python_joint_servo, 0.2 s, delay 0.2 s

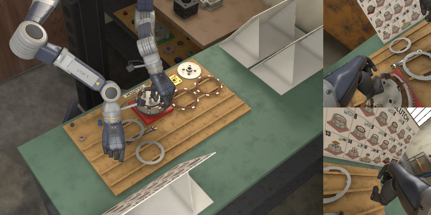R joints 37 87 -125 75 50 -49 96, 602 -288 90, 0 0 -100, 87 -50 0, 13, tips 17 27 107, 18 66 107, 6 44 74, -10 40 66, -21 39 59. L joints -39 18 5 88 -21 -71 38, 496 -29 81, 4 -9 -100, -100 -3 -4, 13, tips 18 -27 107, 17 -67 108, 7 -44 74, -10 -41 65, -21 -40 59. Torso joints 632. Base. Camera 1306 -699 1303, -49 42 -76, 61 79 3
right.servo_j([0.654, 1.526, -2.184, 1.318, 0.871, -0.862, 1.678])
right.gripper.move(0.013)
right.move_thumb(0.017, 0.027, 0.107)
right.move_index(0.018, 0.066, 0.107)
right.move_middle(0.006, 0.044, 0.074)
right.move_ring(-0.010, 0.040, 0.066)
right.move_little(-0.021, 0.039, 0.059)
left.servo_j([-0.682, 0.317, 0.080, 1.530, -0.366, -1.238, 0.668])
left.gripper.move(0.013)
left.move_thumb(0.018, -0.027, 0.107)
left.move_index(0.017, -0.067, 0.108)
left.move_middle(0.007, -0.044, 0.074)
left.move_ring(-0.010, -0.041, 0.065)
left.move_little(-0.021, -0.040, 0.059)
torso.move(0.632)
base.move(0.000, 0.000, 0.000)

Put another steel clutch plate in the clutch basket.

right.servo_j([0.378, 1.396, -2.079, 1.047, 0.967, -1.255, 2.022])
right.gripper.move(0.014)
right.move_thumb(0.017, 0.027, 0.106)
right.move_middle(0.007, 0.044, 0.073)
right.move_little(-0.021, 0.040, 0.059)
left.servo_j([-0.603, 0.359, 0.110, 1.690, -0.303, -1.396, 0.490])
left.move_middle(0.007, -0.043, 0.073)
left.move_ring(-0.010, -0.041, 0.066)
left.move_little(-0.021, -0.039, 0.060)
torso.move(0.634)
